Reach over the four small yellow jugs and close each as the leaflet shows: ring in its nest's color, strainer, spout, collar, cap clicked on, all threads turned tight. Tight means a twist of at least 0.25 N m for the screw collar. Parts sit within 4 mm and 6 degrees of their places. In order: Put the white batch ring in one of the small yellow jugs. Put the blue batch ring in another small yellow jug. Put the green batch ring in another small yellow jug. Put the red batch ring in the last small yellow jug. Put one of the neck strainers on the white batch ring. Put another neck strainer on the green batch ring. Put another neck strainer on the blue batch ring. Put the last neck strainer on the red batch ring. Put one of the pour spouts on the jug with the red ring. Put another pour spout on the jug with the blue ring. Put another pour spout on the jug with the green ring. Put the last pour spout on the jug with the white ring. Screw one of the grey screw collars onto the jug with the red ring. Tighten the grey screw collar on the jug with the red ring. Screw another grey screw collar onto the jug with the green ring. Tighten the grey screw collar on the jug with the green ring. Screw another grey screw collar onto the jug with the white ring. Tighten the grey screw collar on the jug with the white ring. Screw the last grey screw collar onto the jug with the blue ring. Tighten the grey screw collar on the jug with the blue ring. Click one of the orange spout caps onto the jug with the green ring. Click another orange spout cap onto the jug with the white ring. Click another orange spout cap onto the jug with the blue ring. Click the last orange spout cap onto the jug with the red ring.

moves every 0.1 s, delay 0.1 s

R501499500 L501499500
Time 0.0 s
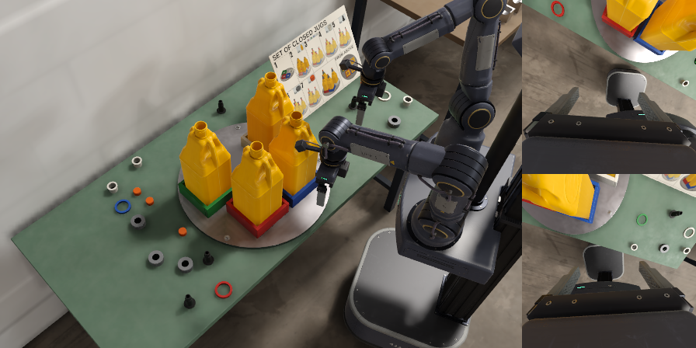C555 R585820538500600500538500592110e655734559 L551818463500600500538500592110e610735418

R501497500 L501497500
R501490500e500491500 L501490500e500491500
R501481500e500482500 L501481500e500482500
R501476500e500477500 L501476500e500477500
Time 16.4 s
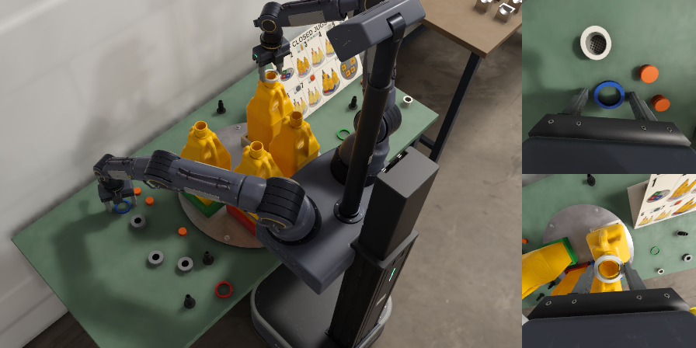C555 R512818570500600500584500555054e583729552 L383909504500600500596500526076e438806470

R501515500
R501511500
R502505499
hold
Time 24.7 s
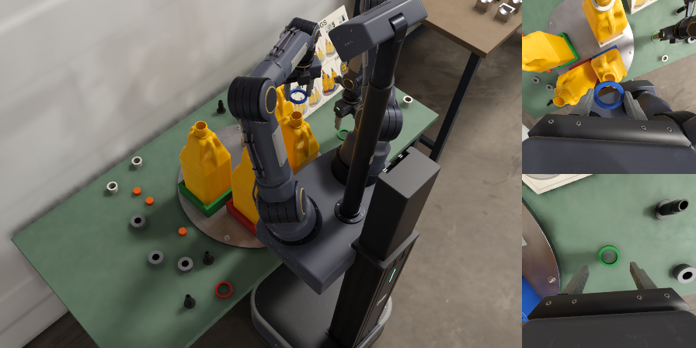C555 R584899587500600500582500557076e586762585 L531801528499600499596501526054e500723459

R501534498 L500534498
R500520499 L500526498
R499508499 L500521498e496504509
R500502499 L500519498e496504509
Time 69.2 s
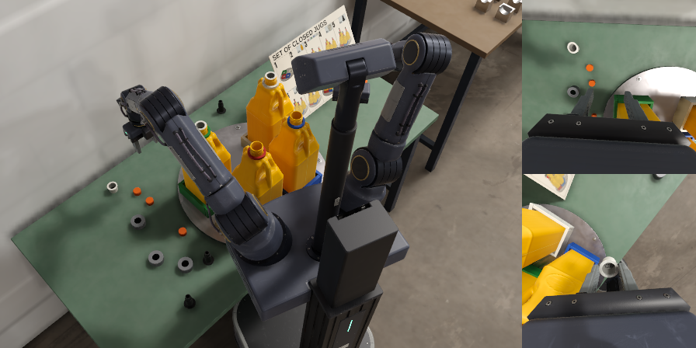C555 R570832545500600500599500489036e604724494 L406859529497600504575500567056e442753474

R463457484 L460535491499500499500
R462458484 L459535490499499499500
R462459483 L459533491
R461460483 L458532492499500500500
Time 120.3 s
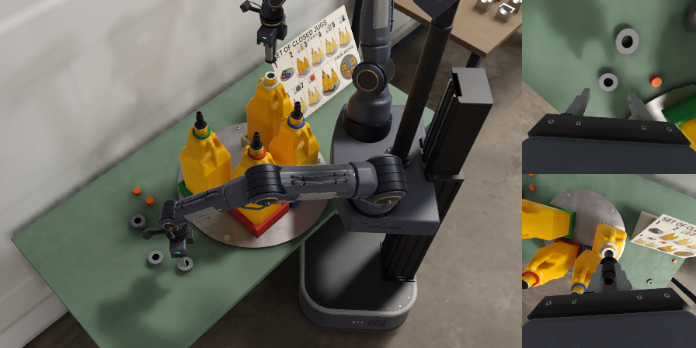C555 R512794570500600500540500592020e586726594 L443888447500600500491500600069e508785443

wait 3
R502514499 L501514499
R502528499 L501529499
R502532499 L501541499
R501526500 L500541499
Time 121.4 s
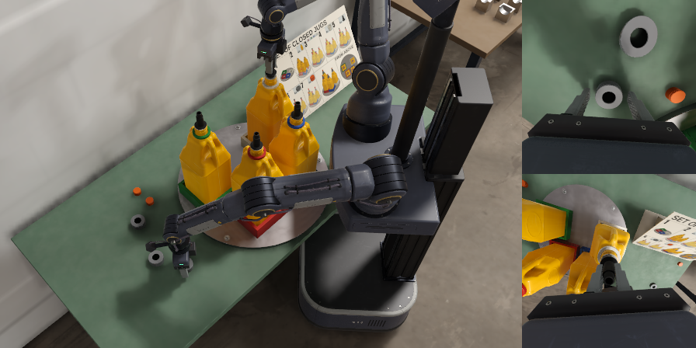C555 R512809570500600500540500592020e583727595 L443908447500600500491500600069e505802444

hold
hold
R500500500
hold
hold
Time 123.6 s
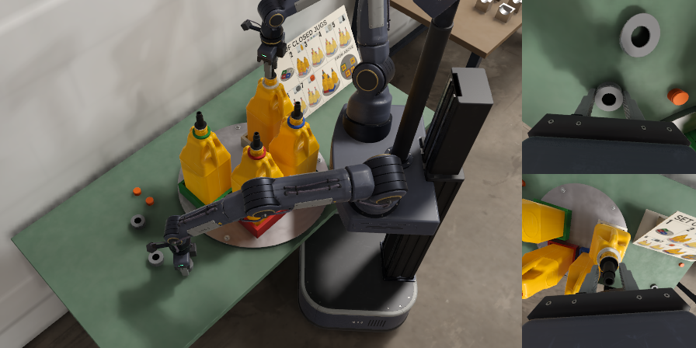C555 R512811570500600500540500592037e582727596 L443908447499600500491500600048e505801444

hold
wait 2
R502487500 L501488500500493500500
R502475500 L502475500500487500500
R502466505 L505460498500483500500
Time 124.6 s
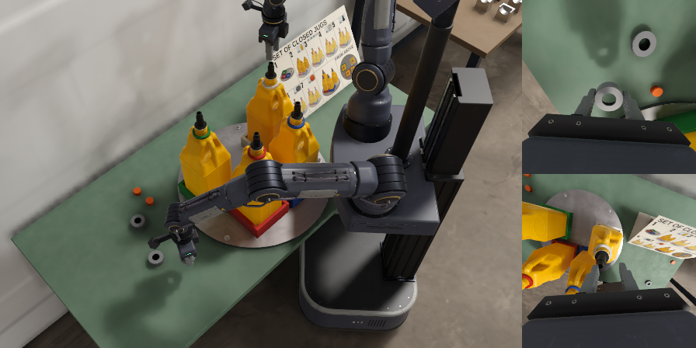C555 R514794579500600500540500592037e590725592 L449884445499600500456500590048e510775443

R504485542 L527446496501481499500
R501484543 L529446497500480499500
R499484540 L530447499500480499500
R498488534 L530447502500480499500e533457500
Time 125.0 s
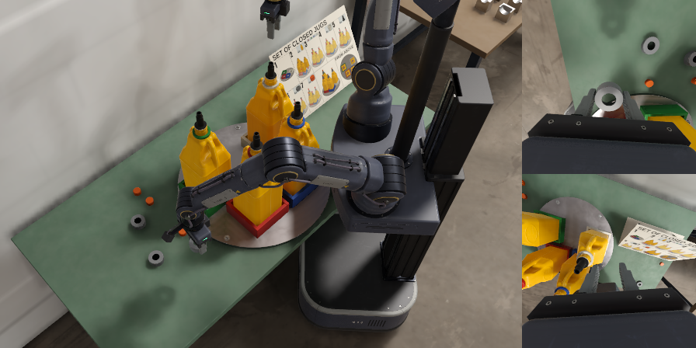C555 R514788596500600499540500592037e592724591 L460862444499600500433500574048e522754443

R498492525 L530447504500480499500
R499496514 L529446506500480500500
L529448508500481500500
L528449511500481499500
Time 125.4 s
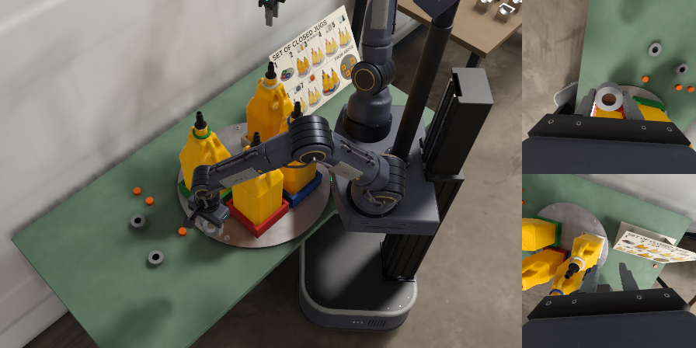C555 R513786603500600500540500592037e590725593 L472840447499600500415499552048e537738444

L527448515500481499500
L526449518500481499500
L526451521500481499500
L525451525500480500500
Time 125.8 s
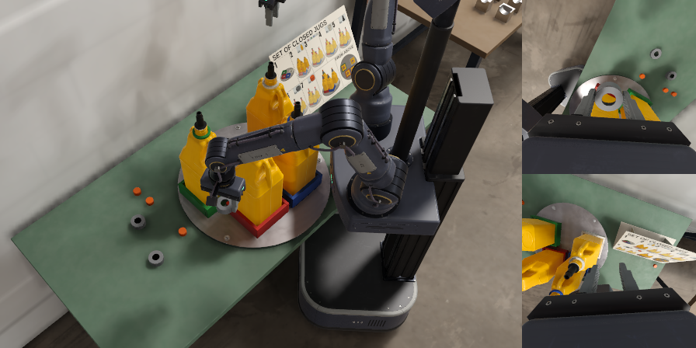C555 R513786603500600500540500592037e590725593 L482820454500600500404500527048e553728446

L523452529500480500500
L522454533500480500500
L521457536500481499500
L520462540500481499500
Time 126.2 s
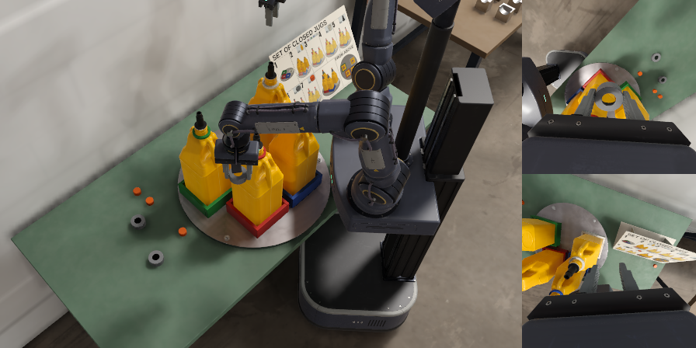C555 R513786603500600500540500592037e590725593 L492799469500600500400500496048e565724447

L519465544501480500500
L518472549501480500500
L517479550500481500500
L515489545500481500500
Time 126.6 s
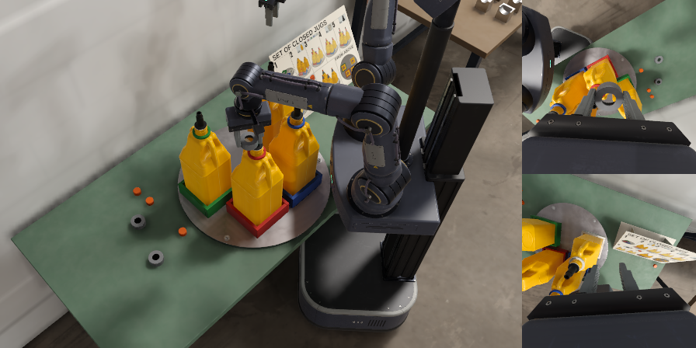C555 R513786603500600500540500592037e590725593 L498789487500600500404500471048e567722451

L513497537500481500500
L508503522501486500500
L504504511501490500500
L502502503501484500500
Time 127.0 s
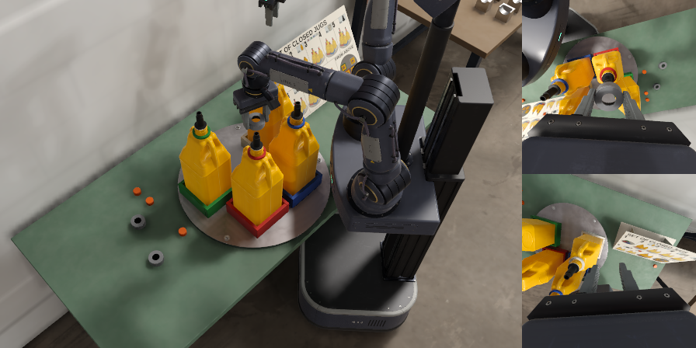C555 R513786603500600500540500592037e590725593 L501790498500600500412500452048e567722456

L502500500500475500500
L502500499500469500500
L501500499500474500500e505498510
L501499499500486500500
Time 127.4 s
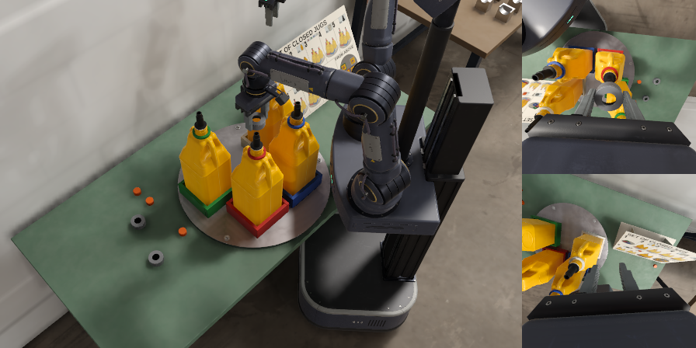C555 R513786603500600500540500592037e590725593 L501790498500600500436500423048e568721458

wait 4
L501500499
R501499499
R501499498 L501500498
hold
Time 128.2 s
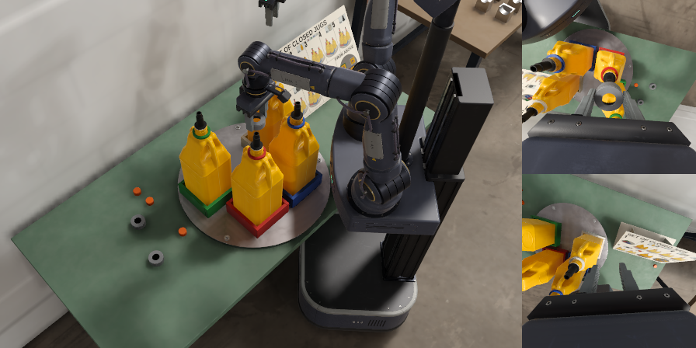C555 R513786603500600500540500592037e590725593 L501790498500600500439500421048e569721459

hold
hold
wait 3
L501513500500493500500e507499519
L501527500500486500500e512499537
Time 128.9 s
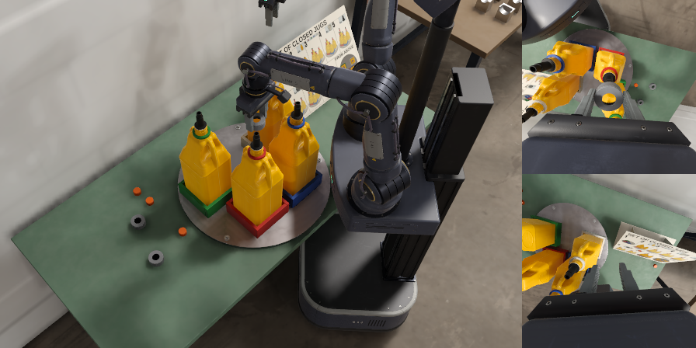C555 R513786603500600500540500592037e590725593 L501792498500600500441500419048e569721461

R501499500 L501532500500483500500e513501546
L501527499500483501500e510504542
L501525498500488501500e507505536
L501522498e503505527
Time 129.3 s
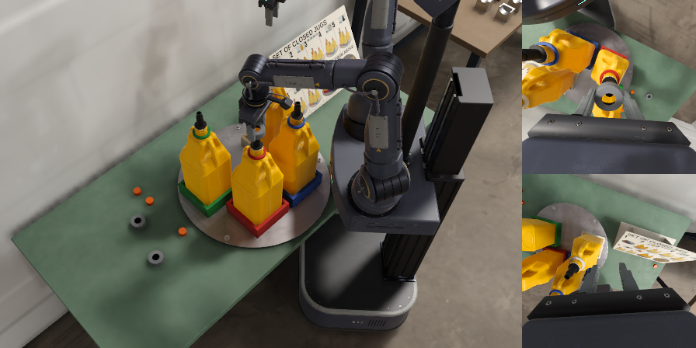C555 R513786603500600500540500592037e590725593 L501804498500600500461500408048e574722478

L501519498500499500500e500505522
L501517499e499506520
L501514499e499506517
L501512499e499505514
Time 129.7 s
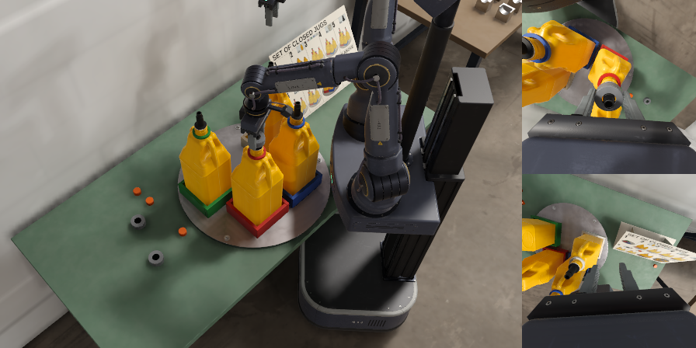C555 R513786603500600500540500592037e590725593 L501811498500600500462500408048e574724487

L501510499e499504511
L501508499e499504510
L501505499
L501502499
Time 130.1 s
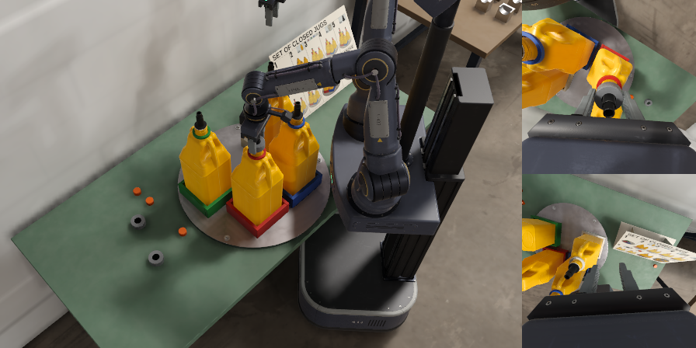C555 R513786603500600500540500592037e590725593 L501815498500600500461500408048e573726491

hold
hold
L501501499e500501504
L501501499500503500500e501503508
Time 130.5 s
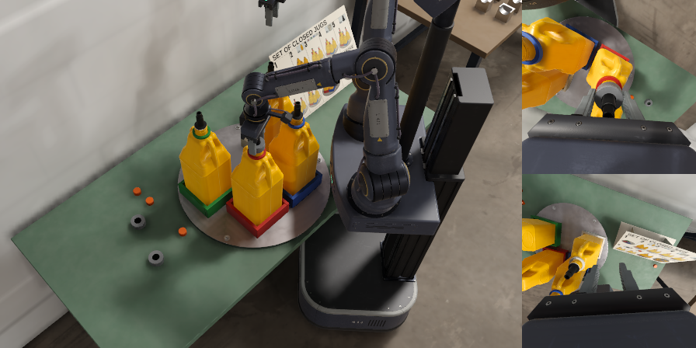C555 R513786603500600500540500592037e590725593 L501815498500600500461500408048e573726491

L501502499500522500500e499500501
L501502499500544500500
L501502499500556500500
L501502499500557500500e490493469
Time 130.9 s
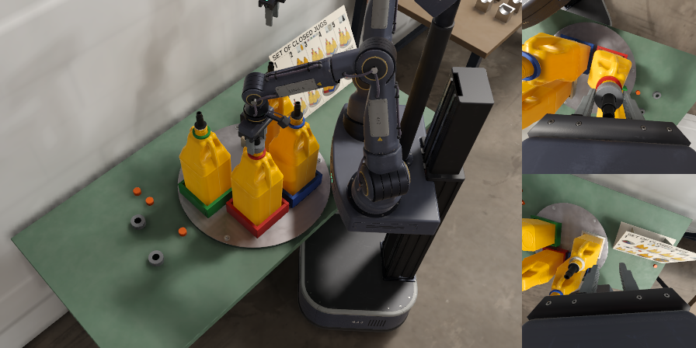C555 R513786603500600500540500592037e590725593 L501815498500600500422500438048e572725487

L501502500500558500500
L501502500500558500500
L502502500500559500500
L502502500500557500500
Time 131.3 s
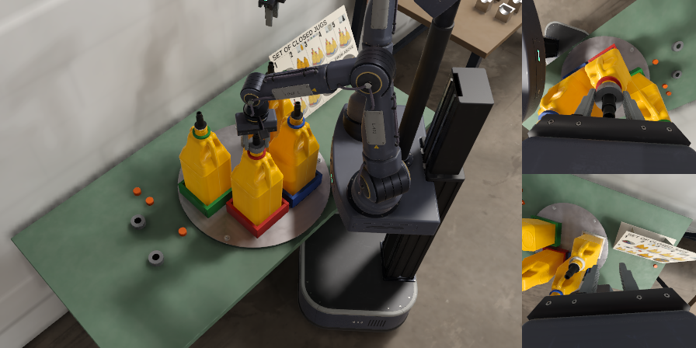C555 R513786603500600500540500592037e590725593 L501816498500600499400500504048e568723476

L502502500500558500500
L501502500500558500500
L501502499500557499500
L501502499500557499500
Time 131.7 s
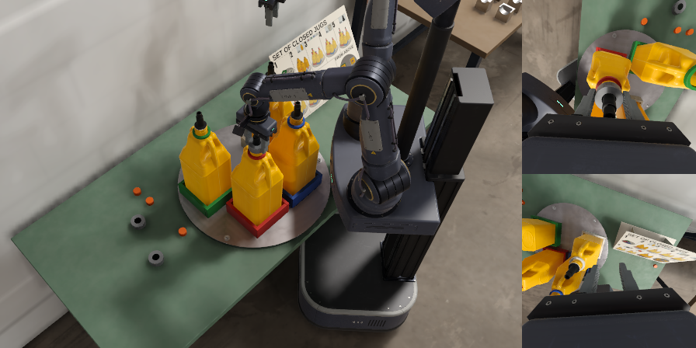C555 R513786603500600500540500592037e590725593 L501816498499600500434500575048e565722468

L502502500500558500500
L503502500500559500500
L502502500500559500500
L502502499500558500500e494502491
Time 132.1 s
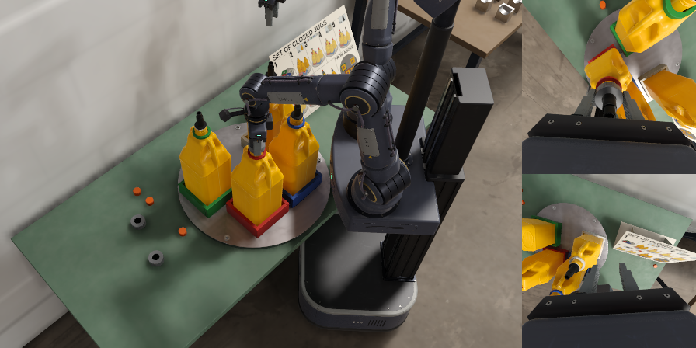C555 R513786603500600500540500592037e590725593 L501816498499600500510500600048e562723462

L502502499500558500500
L502502499500558500500
L501502499500558500500
L501502499500558500500
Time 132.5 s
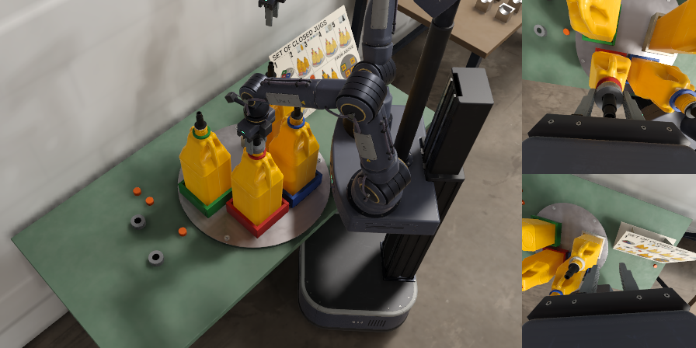C555 R513786603500600500540500592037e590725593 L501816498500600500579500562048e560724458

L502502499500559500500
L502502499500558500500
L502502499500558501500
L502502499500558501500
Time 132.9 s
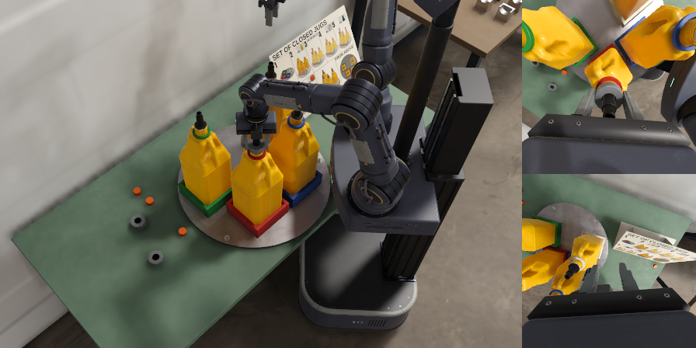C555 R513786603500600500540500592037e590725593 L501816498500600500599500484048e557725454

L501502499500558500500
L501502499500558500500e495502494
L501502499500558501500
L501501499500559501500
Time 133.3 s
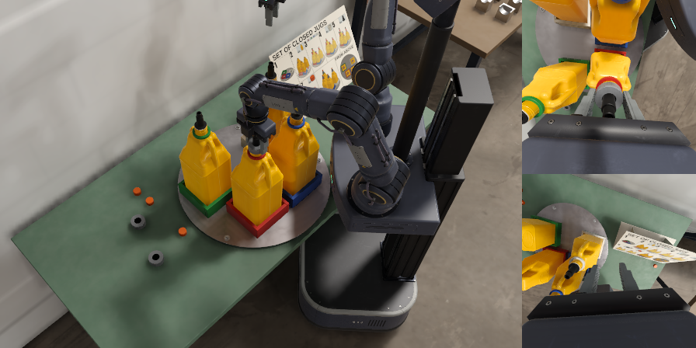C555 R513786603500600500540500592037e590725593 L501816498500600500556500417048e555726451

L501502499500558500500
L501502499500558500500
L501502499500559500500
L501502500500554500500
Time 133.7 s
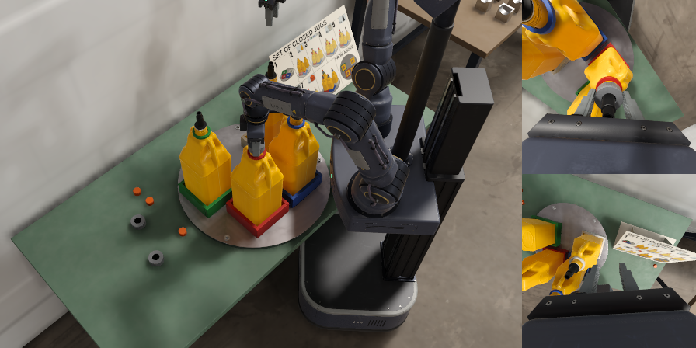C555 R513786603500600500540500592037e590725593 L501816498500600500479500402048e553728447

L501501500500536500500
L501501500500514500500
hold
L501501500500501500500
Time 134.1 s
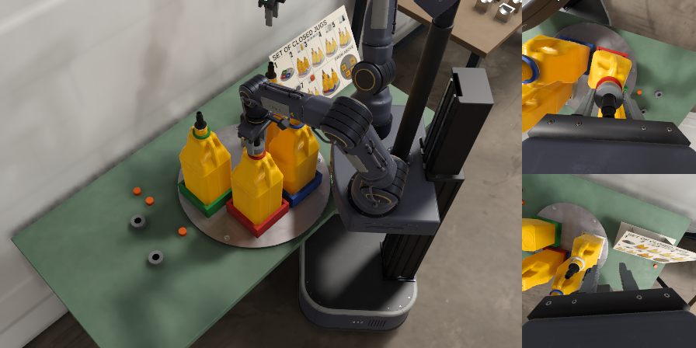C555 R513786603500600500540500592037e590725593 L501816498500600500441500419048e552728446

hold
L501501499500501500514
hold
L501500500500496500500
L501499500500477500500
